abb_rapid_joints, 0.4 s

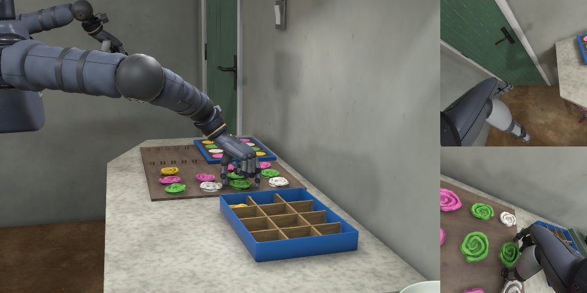R joints 87 44 -108 97 46 -74 101, 602 -257 23, 0 0 -100, 84 -55 0, 44, tips 15 7 124, 15 87 125, 6 43 74, -10 40 66, -21 40 59. L joints 67 107 -47 126 80 -79 51, 380 480 265, 0 0 -100, -88 -48 0, 96, tips 15 12 123, 21 -106 124, 4 -106 125, -13 -107 122, -28 -104 102. Torso joints 640. Base. Camera 148 -1454 436, 31 92 -24, 95 -32 0
T_ROB_R: MoveAbsJ [87.0,43.8,-107.6,97.5,45.9,-73.6,100.5], vmax, fine, tool0;
T_ROB_R: g_MoveTo 43.7;
T_ROB_R: Set_thumb [15.0,6.6,124.4];
T_ROB_R: Set_index [15.3,87.0,125.4];
T_ROB_R: Set_middle [6.1,43.5,74.2];
T_ROB_R: Set_ring [-9.8,40.5,66.0];
T_ROB_R: Set_little [-21.0,39.6,59.3];
T_ROB_L: MoveAbsJ [67.3,107.3,-47.1,126.0,79.6,-79.4,51.3], vmax, fine, tool0;
T_ROB_L: g_MoveTo 96.0;
T_ROB_L: Set_thumb [15.1,12.0,123.1];
T_ROB_L: Set_index [21.1,-105.7,124.2];
T_ROB_L: Set_middle [4.0,-106.2,125.3];
T_ROB_L: Set_ring [-12.5,-106.9,121.5];
T_ROB_L: Set_little [-28.1,-104.4,102.2];
Set_torso [640.1];
Set_base [0.0,0.0,0.0];

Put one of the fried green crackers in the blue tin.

T_ROB_R: g_MoveTo 33.3;
T_ROB_R: Set_thumb [15.0,13.5,124.4];
T_ROB_R: Set_index [15.3,78.3,125.4];
T_ROB_R: Set_middle [6.1,43.5,74.1];
T_ROB_R: Set_ring [-9.9,40.2,65.3];
T_ROB_R: Set_little [-20.7,39.5,59.2];
